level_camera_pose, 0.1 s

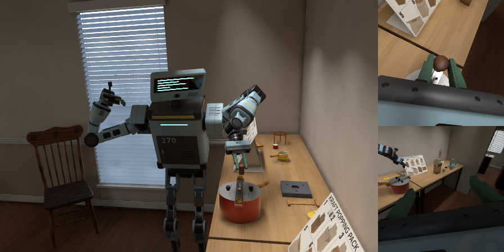R -454 314 1736, 42 7 -90, -84 -35 -42, 110. L 206 548 1249, 6 69 -72, -100 0 -9, 28. Base. Camera 838, -1 27 96, 100 5 0
R386579684542507410416465458110 L551637562506569428400500491028 B500500500

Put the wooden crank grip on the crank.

R387578685542507410416465458110 L552637563506569428400500491000 B500500499
